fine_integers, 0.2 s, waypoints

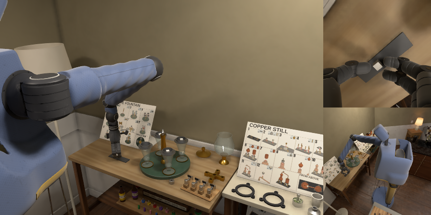R 756 -9 22, 0 -1 -100, -86 -51 1, 23, tips 0 -24 159, 15 22 160, -15 22 160. Base. Camera -539 -864 891, 87 36 -35, 36 -93 -6
75642,-907,2225,27190,-15586,48,2348,0,-2408,15900,1517,2174,16040,-1517,2205,16023,0,0,0

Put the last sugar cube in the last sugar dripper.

75665,-955,2200,27193,-15598,57,2228,0,-2154,15901,1517,1929,16036,-1517,2011,16019,-1,1,1
